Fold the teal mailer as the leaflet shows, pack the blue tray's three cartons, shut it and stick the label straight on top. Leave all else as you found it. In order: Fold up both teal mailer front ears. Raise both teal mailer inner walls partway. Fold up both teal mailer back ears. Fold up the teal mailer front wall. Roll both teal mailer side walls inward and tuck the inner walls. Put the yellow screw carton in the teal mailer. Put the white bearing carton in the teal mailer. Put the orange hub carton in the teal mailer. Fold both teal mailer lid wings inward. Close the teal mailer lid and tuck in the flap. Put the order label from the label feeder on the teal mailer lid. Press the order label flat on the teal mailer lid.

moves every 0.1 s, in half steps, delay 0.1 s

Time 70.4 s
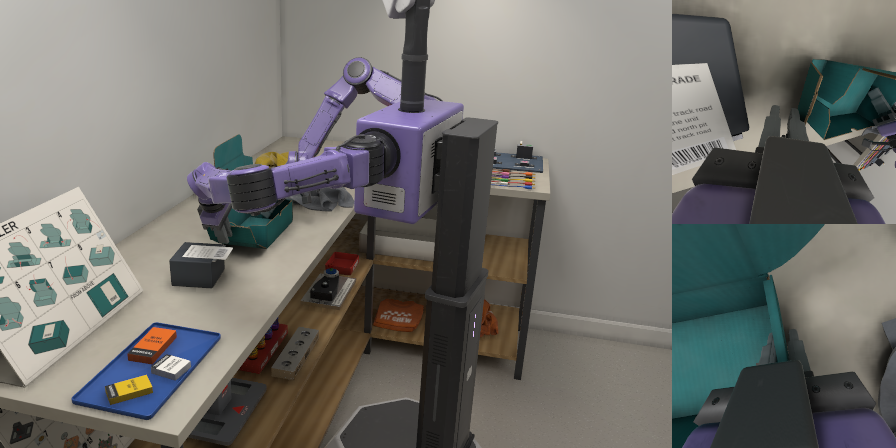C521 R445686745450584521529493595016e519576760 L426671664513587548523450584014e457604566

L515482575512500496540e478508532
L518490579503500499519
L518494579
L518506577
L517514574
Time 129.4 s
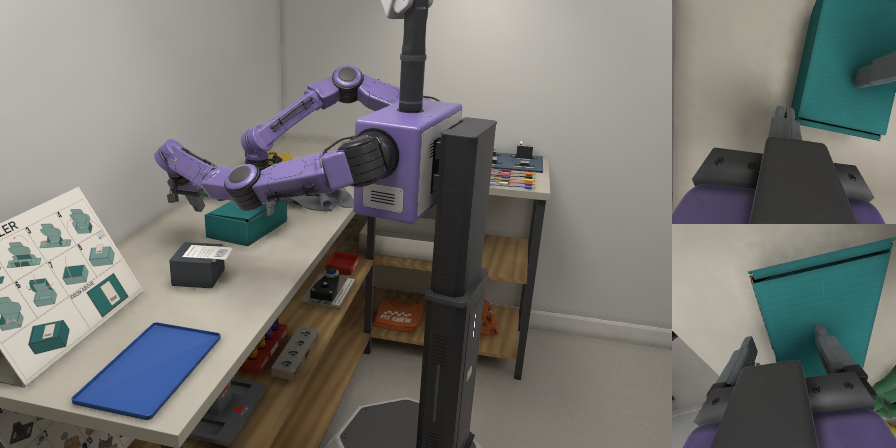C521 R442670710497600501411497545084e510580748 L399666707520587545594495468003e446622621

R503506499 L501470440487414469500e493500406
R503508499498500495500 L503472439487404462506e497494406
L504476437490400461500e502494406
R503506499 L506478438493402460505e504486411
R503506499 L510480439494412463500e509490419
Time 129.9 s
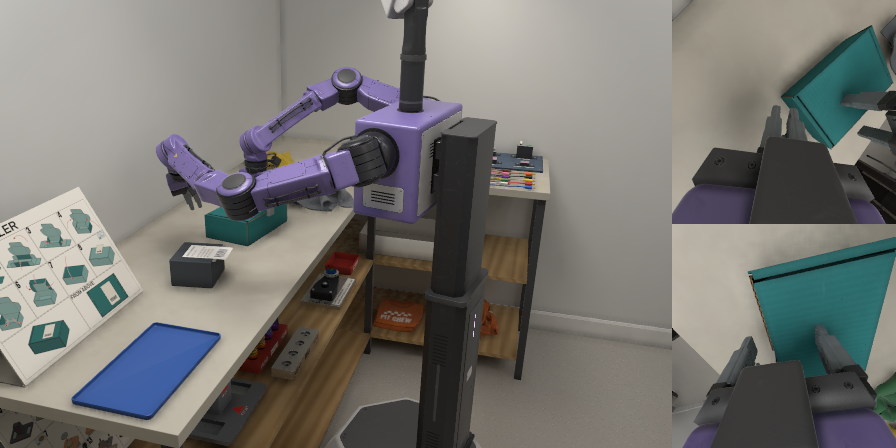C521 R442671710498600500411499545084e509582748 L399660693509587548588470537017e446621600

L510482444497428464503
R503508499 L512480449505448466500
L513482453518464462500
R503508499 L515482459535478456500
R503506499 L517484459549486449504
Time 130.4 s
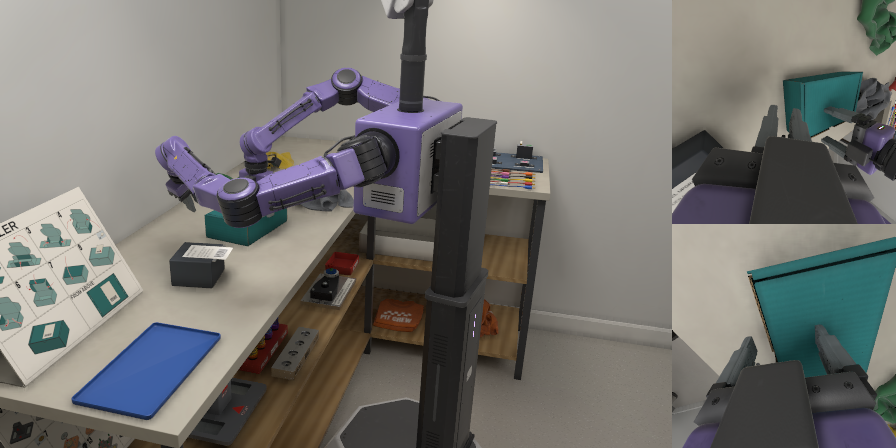C521 R442672710498600500411498545084e509582748 L402656681513580559554445564020e449620585

R503508499 L517484459558492444500
L517486457559494444500e527518455
L516488457549492449500
R503508499 L515492452534490453500
L514494445516482466500
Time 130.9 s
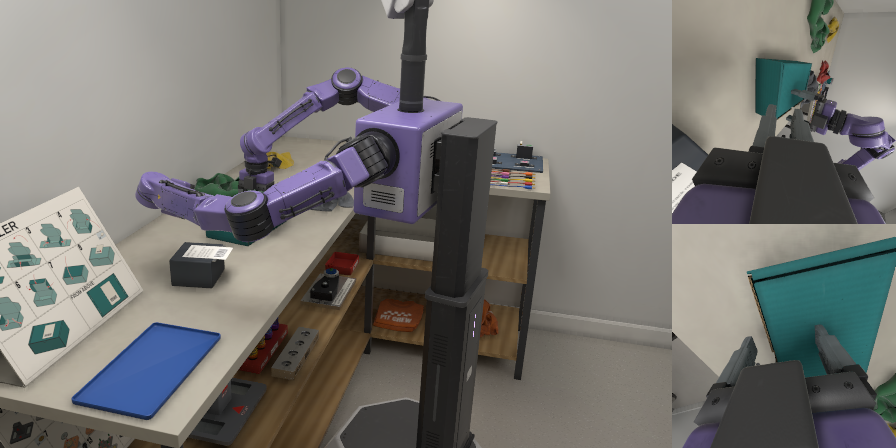C521 R442672710498600501411498545084e509582748 L406653672532543585520410538024e455623575

L513498436505472476503
L510500428501458492500e561442399
L509500419506446502500
L508498417515436511500
L510498418523432514500
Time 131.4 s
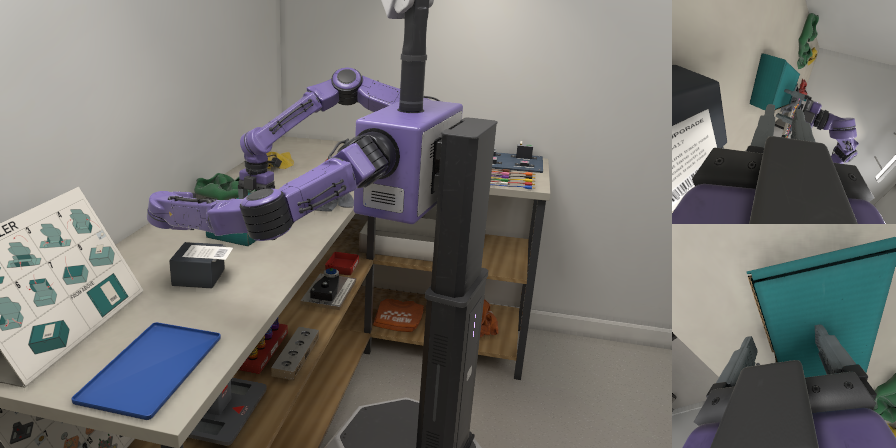C521 R442672710498600501411498545084e509582748 L409652656505535594502406535027e469611554

R503508499498500495500 L511502427524436514500
L512504434525440512500
L515504441526446511500
L525502445530446506500
L540502449532446502500e541476484
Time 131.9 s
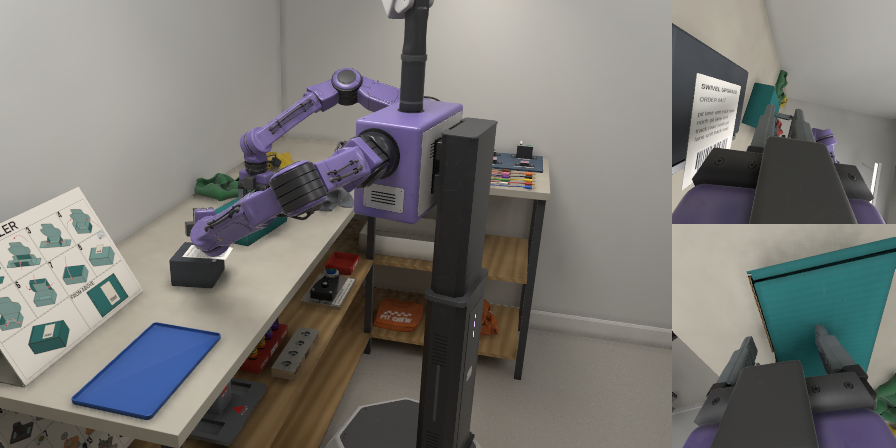C521 R442672710498600501411498545084e509582747 L413652641460515591498401515027e484595544

L569512459527442502500
L595524470517436501500
L604538484506430500500
L594548491498424499500
L562562497494418498500
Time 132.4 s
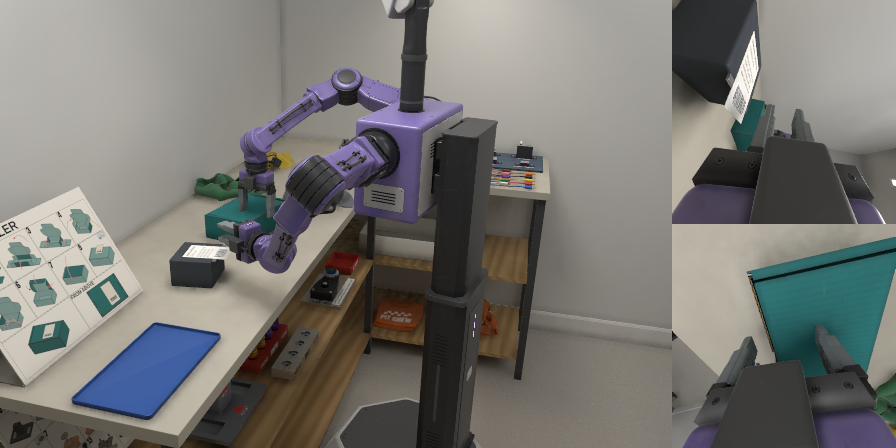C521 R442672710498600501411498545085e509582747 L432658634422504562496400500027e488596542

L531566498492420494500
L508556501493436495500
L503538503496456498500e440590557
L500524504500470504500e474578541
L500520506502474505500e504580523
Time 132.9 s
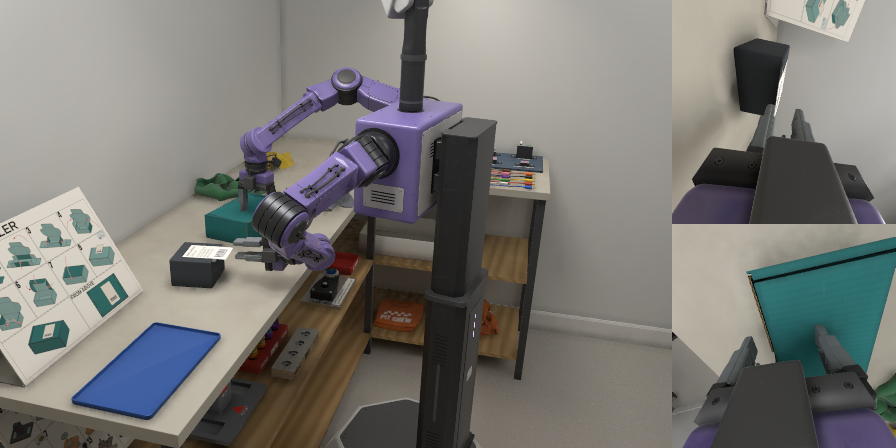C521 R442672710498600501411498545084e509582747 L437668634403507522493400502027e472619554

L498518504500476504500e525578512
L498512499e526552504
L499506497500492500500
hold
hold
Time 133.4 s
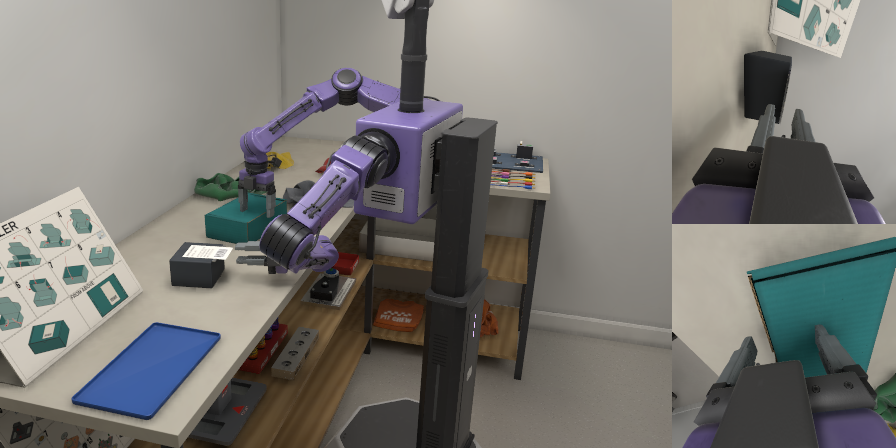C521 R442672710498600501411498545084e509582747 L437671634401506511494400501027e475629555

hold
hold
hold
L497502501
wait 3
R501480498e502500505 L486500503
R498456504498502495500 L471500503499500502500
R494444530497520497500 L456500506
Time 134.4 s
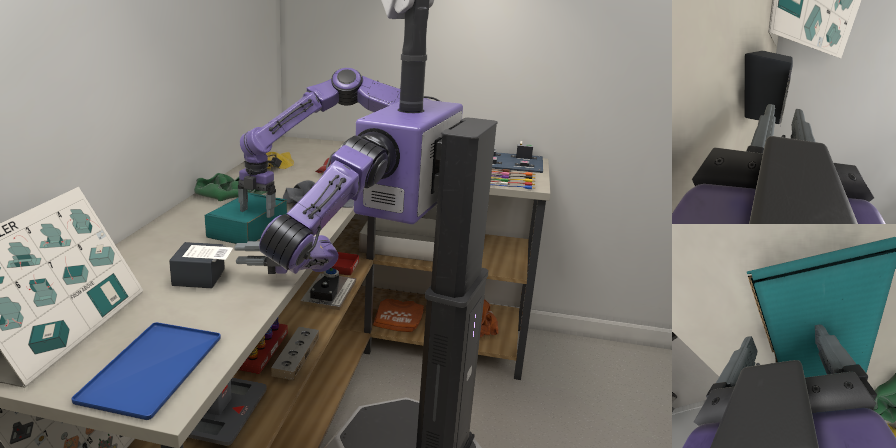C521 R442672710498600501410498545084e509582748 L436671634401506511494400501027e475629555

R492452566498546499487 L457500504499500502495
R494468614500582500500 L471500503
R495476645500606500460e533476541 L486500503501500498478
R496482652501610498460e531484541
R496486630498596499488
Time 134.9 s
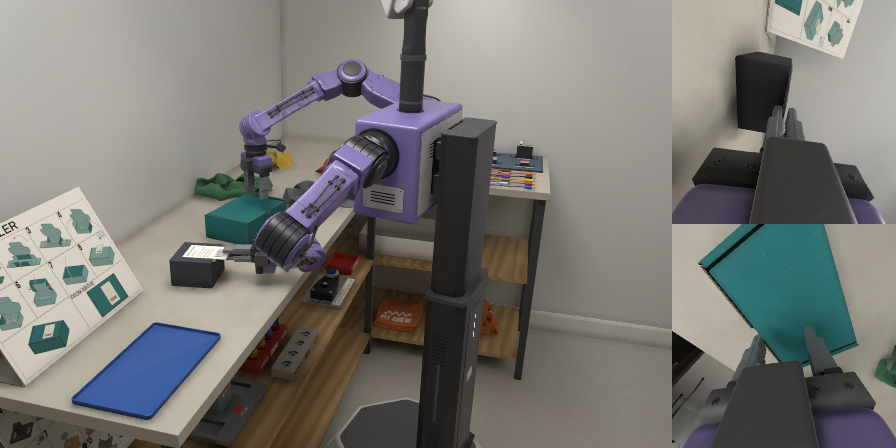C521 R441662730499600500444500583031e516576755 L429671635401505511495400501000e473627556

R496492583500560500500
R497498538500528500500 L499502502500500500500
hold
R500502500
hold
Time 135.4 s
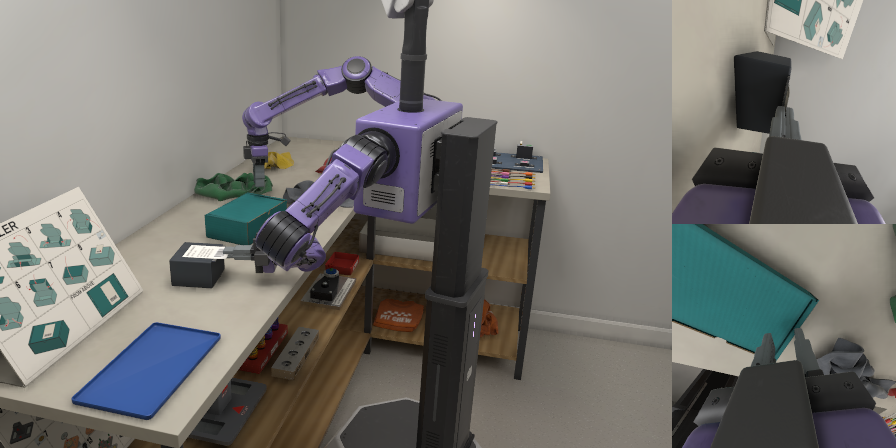C521 R440660743499600500476500597030e517575758 L429671635401504511496400501000e473628556

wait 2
L502500501
L504498500
L508494501
L515484500
R502498501 L527458498e512488486
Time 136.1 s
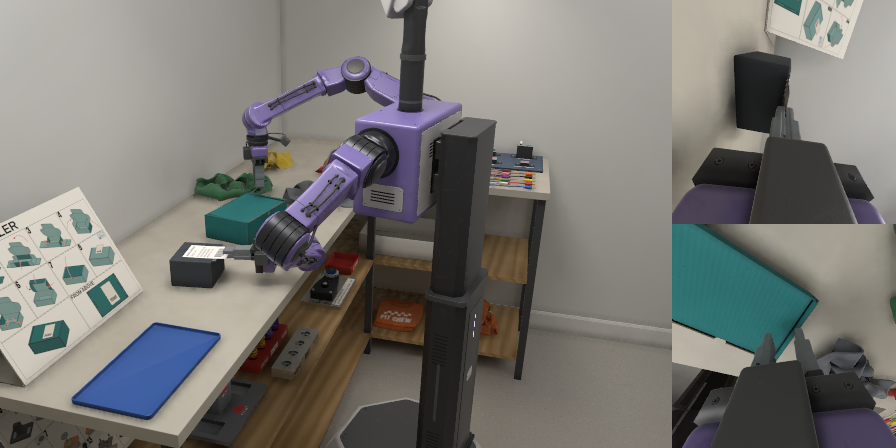C521 R440661744500600500476500597030e517575758 L429671635401505511495400501000e473627556

R502498501500502500500 L533434503500502500500e520482478
R500498500500504500500 L525436540500508500500e511508494
R496498500500508500500 L512454587499514497500e496544524
R493500501500516500500 L500474636499522497500e479582561
R488498502500524500500 L497484665499526497500e473596588
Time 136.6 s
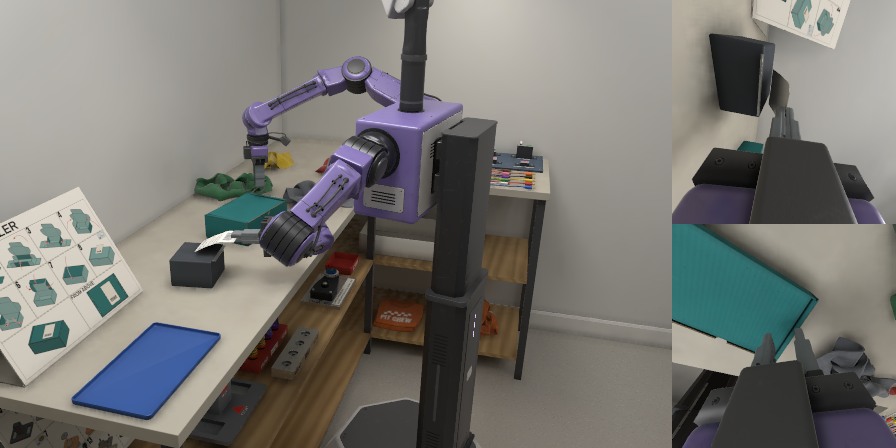C521 R440660743500600500479500598030e517575757 L434659643401506516494400501000e474632558

R487498501500532500500 L505492673500526500500e471600607
R487494501500538500500 L514496668500522500500e476592618
R485494500500542500500 L520500664500520500500e481580626
R485492500500544500500 L522500662500518500500e485566632
R483494499500544500500 L524500663500516500500e490552636
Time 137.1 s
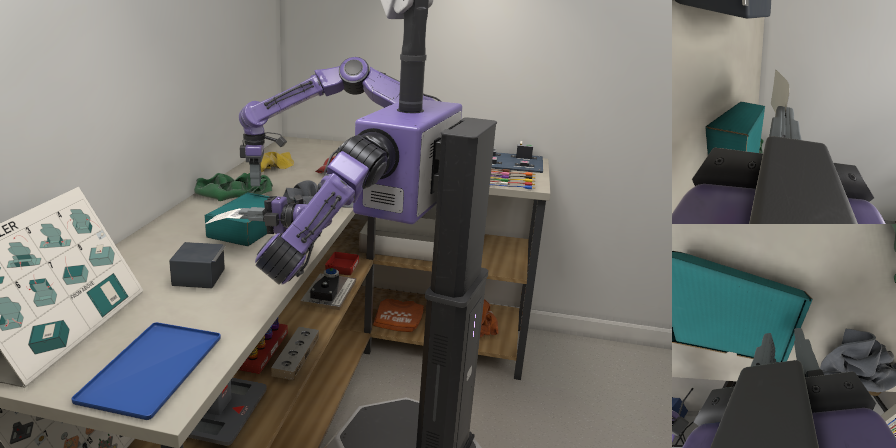C521 R437659744500600500505500600030e515575753 L436658680405507532494400502000e470652584

R485496500500542500500 L524500659502516501500e492538635
R484496502500540500500 L524500648502514501500
R487496501500536500500 L523502633501514503500
R487496499500532500500 L521502612499512502500
R490496498500524500500 L518502589499510502500
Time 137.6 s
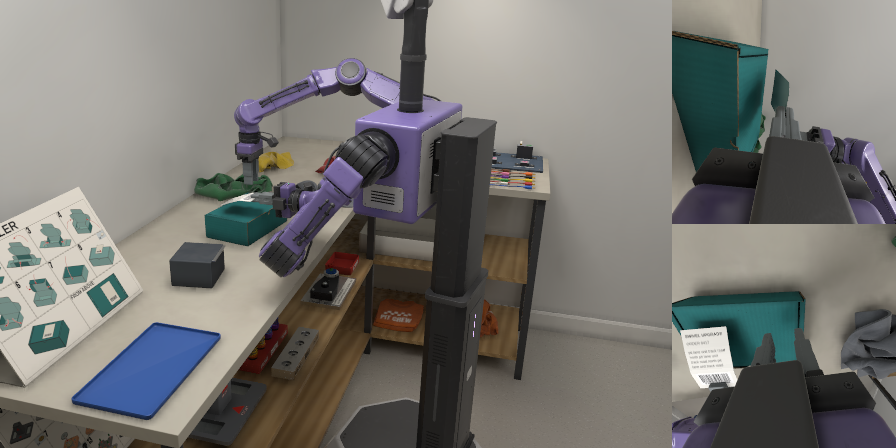C521 R433658744500600500536500593030e512575749 L441658712409505541495400502000e469658611

R494498500500514500500 L511500557500506500500
R497498501
hold
hold
hold
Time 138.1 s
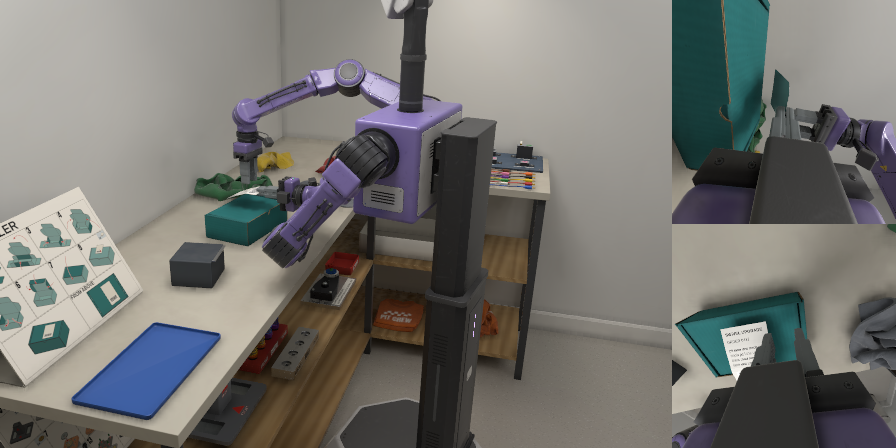C521 R432658744500600500544500590030e512576749 L442658722410505544496400502000e469658617

hold
hold
hold
L501500498
hold
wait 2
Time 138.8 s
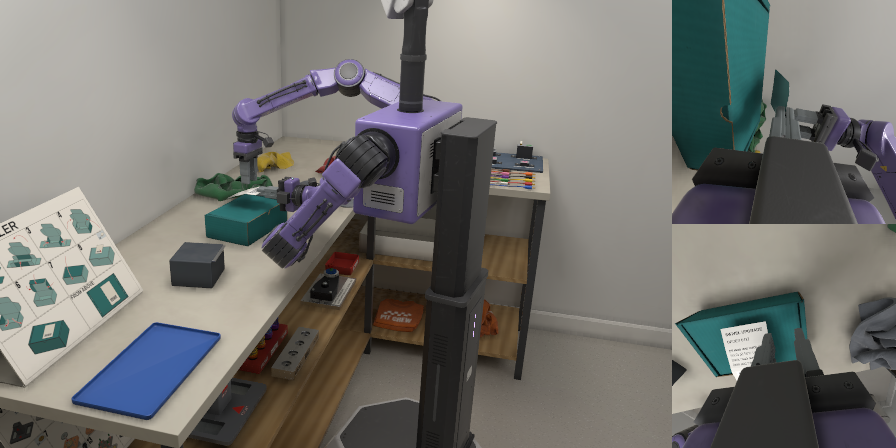C521 R432658744500600500543500590030e512576749 L442658722410505544496400502000e469658617

R492508482 L502504501
R483514463 L504510502
R473524444 L504518502
R467526437 L503524499
R471532443 L503534499
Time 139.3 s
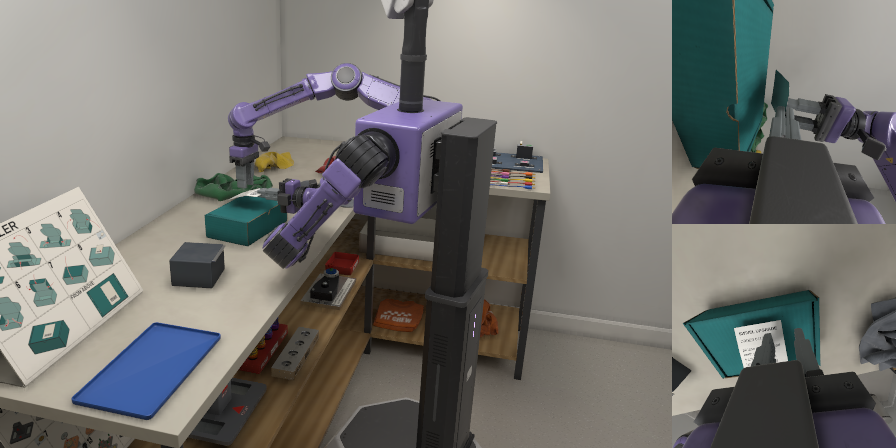C521 R429661736500600500543500590030e508580743 L443660722410505544496400502000e470658617

R478532454 L504542500
R488536476 L504532500
R496540490 L503516499
R498540499
R500538500
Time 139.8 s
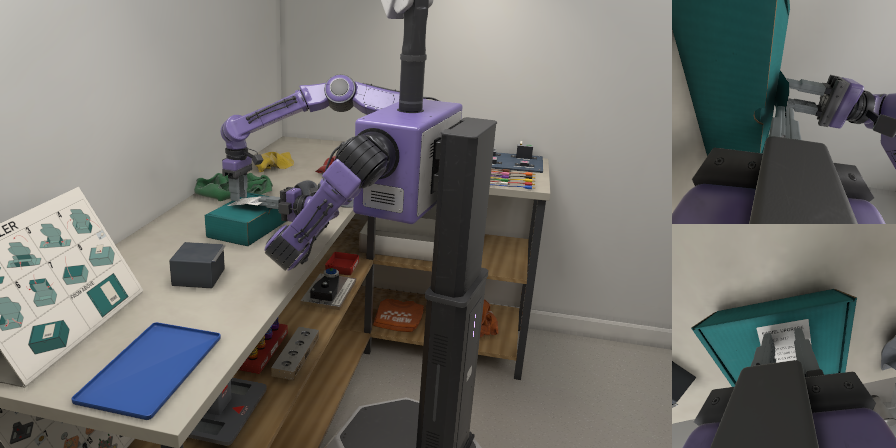C521 R426669730500600500543500590030e504587738 L444666722410505544496400502000e471659617

R500524500
R500512500 L500500500
hold
hold
L500498500500500500512
L503496497500502500514
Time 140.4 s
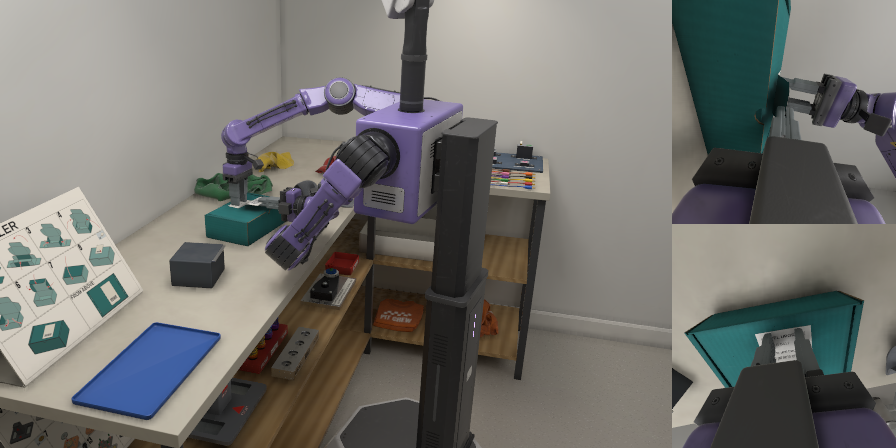C521 R425671730499600500544500590030e504587738 L443666722410505544495400502000e471659617

L518494482500510500500
R500510500 L529492460500522500500
R500502500 L520486435500530500500
R503492499 L495480416500532500500
R503482499 L470472399500530500500
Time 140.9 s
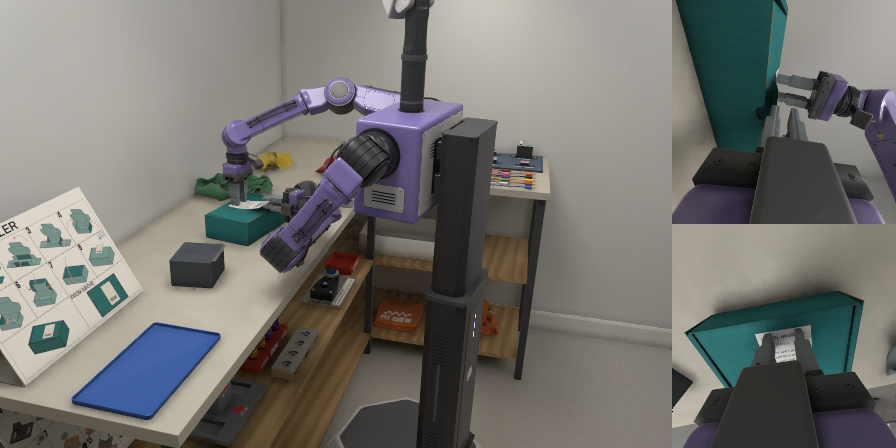C521 R425671730499600500543500590030e504587738 L448664714417505555496400503014e465654601

R510474496e506478511 L460468391500526500500
R532480485e518458520 L463468401500520500500
R556492473e524442525 L469474423500514500500
R553510476 L481484456499508502500
R531522487
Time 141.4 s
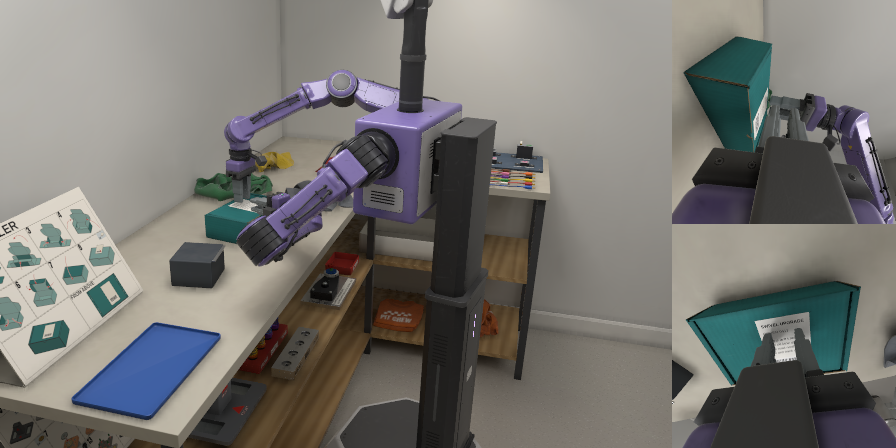C521 R432668727500600500543500590030e508578741 L440658693427506568496400504014e460635575

R510528497 L497500497
R501528498 L497502501500500500500
R500510500
R503494499
R503482499
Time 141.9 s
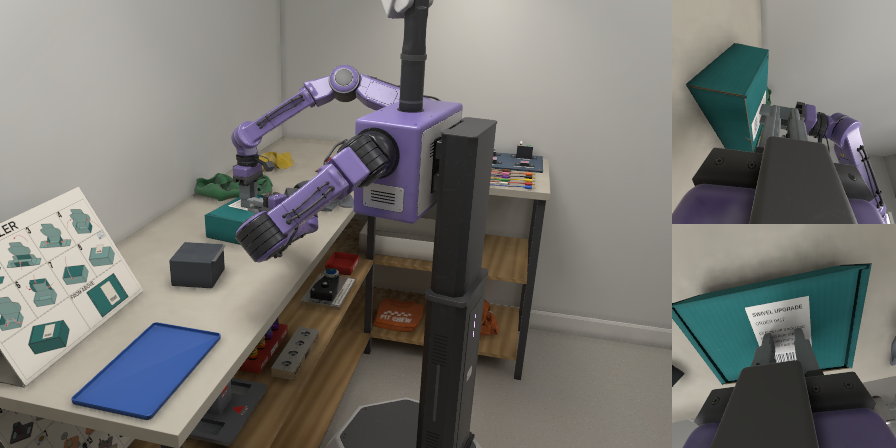C521 R434671726499600500544500590030e508579741 L440658692428505569496400504014e460634575

R508474497
R532478485 L500498500
R556490473
R554506474
R532520485
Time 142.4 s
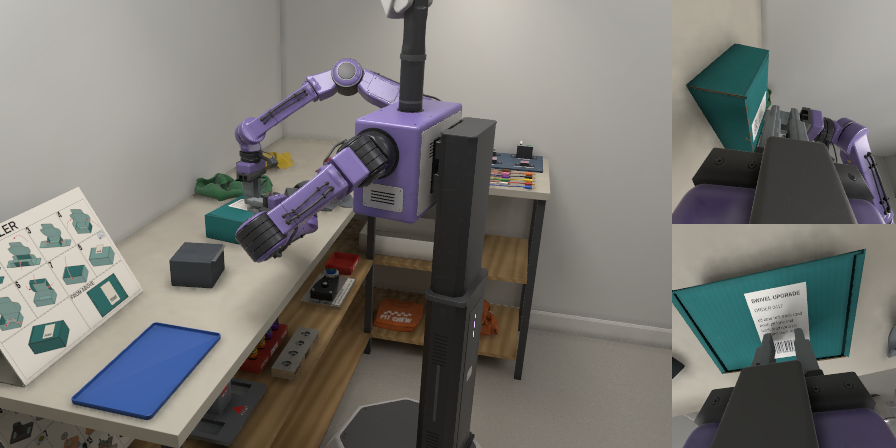C521 R440668723500600500543500590030e511571742 L440658692428505569496400504014e460634575

R510530496
R502532501
R500522500
hold
hold
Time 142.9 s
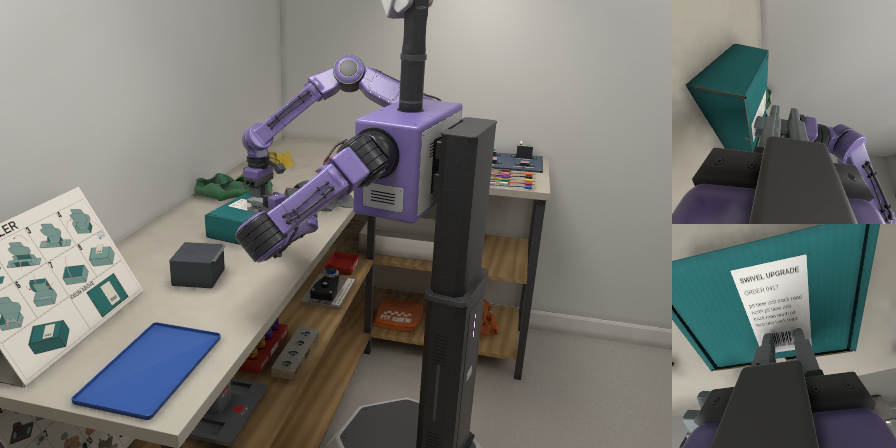C521 R443672722499600500544500590030e510572742 L440658692428505569497400504014e460634575

hold
hold
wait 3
L495502502
hold
hold
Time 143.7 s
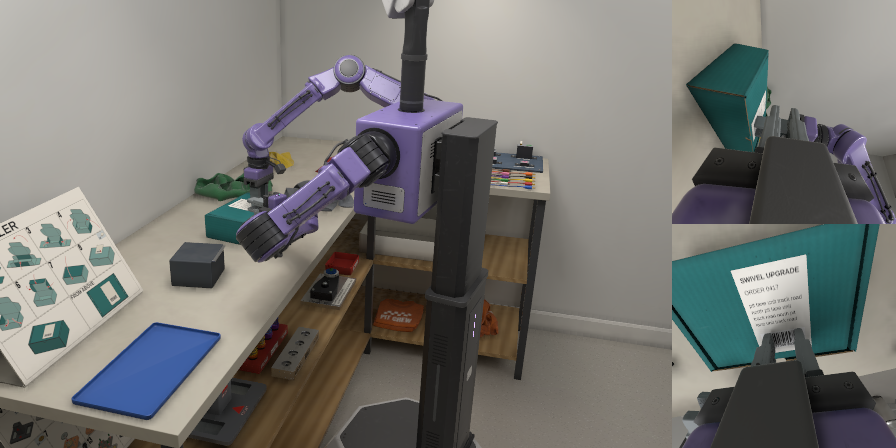C521 R443672722499600500544500590030e511571741 L440658692428505569497400504014e460634575

L499500502
hold
R500498500e501504507 L494498498
R500470500e510488508 L489494491
R505444509e520472515 L479488483500500500510
R511430526e530460521 L476482475
R524436551500500500507e539462536 L473480470502500501518
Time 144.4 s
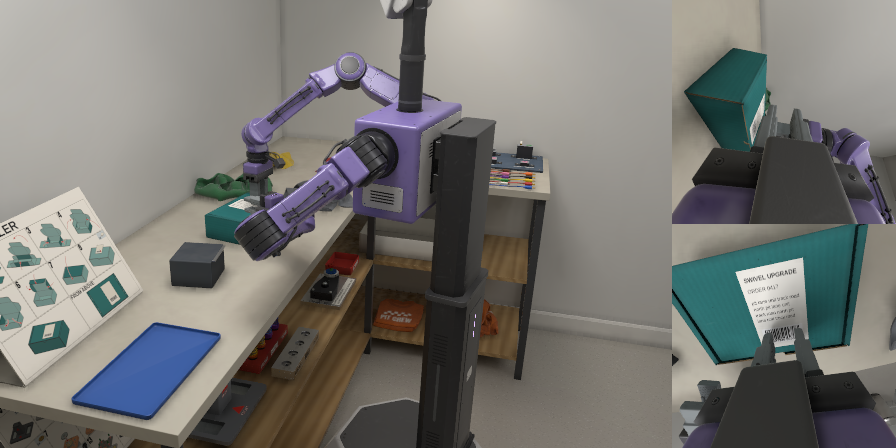C521 R443664723500600500543500590030e513568744 L436656689428505569496400504024e461631572

R534444581e549464550 L470478468
R539452605500500500522e557468562 L467480469500500500517
R545458618e562472564 L468480472
R545464611501500498528e560480559 L472482473500500500523
R539470596 L478486476
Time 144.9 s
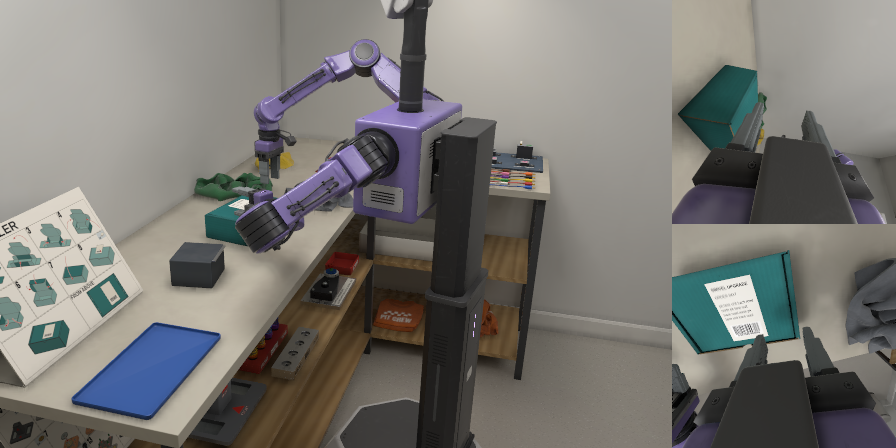C521 R452654745499600500543501590080e526561756 L430652683428505569496400504080e462624565

R527478565 L483488482
R513490536 L491494490
R504496512500500500500
hold
hold
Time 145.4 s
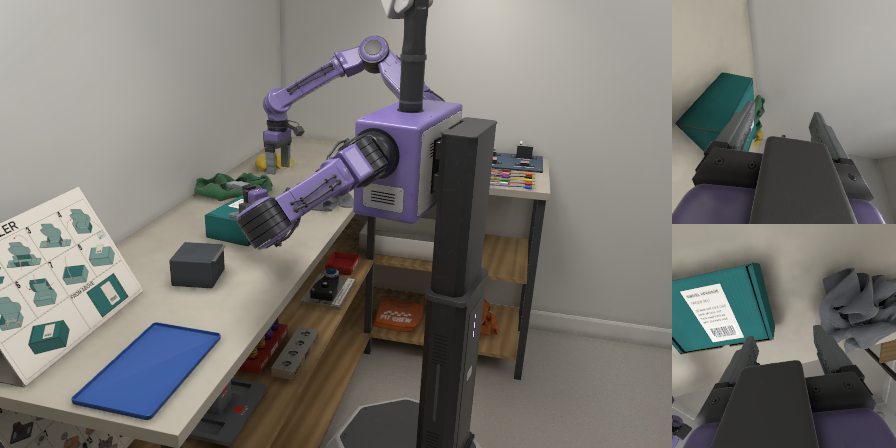C521 R455651753500600500543500590080e531560761 L428650680428505569497400503080e463622563

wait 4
L503500499
hold
hold
L500500500
hold
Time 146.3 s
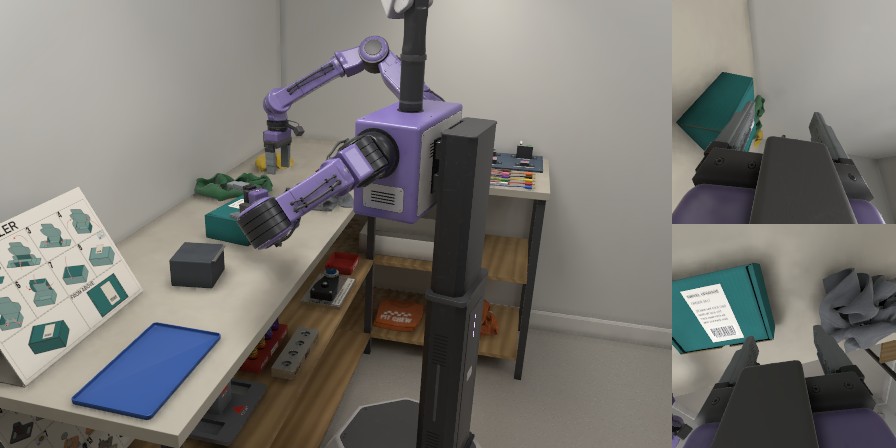C521 R455651753500600500543500590080e531560761 L428650680428505569496400503080e463622563

hold
hold
hold
hold
hold
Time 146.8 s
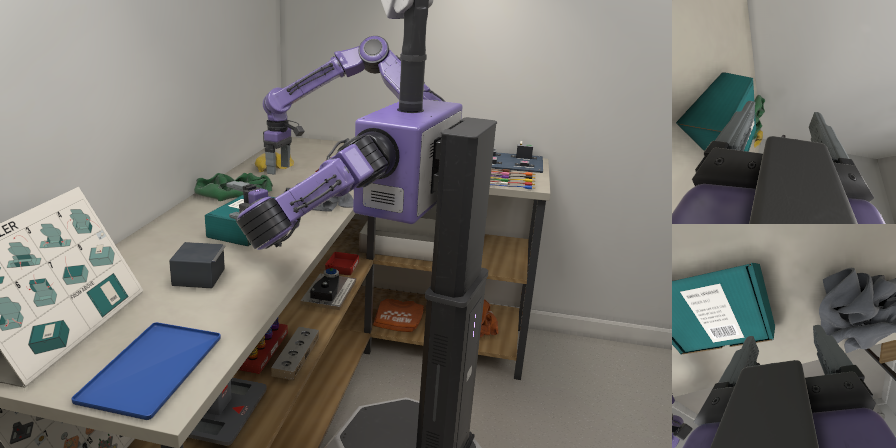C521 R455651753500600500543500590080e531560761 L428650680428505569496400503080e463622563

done
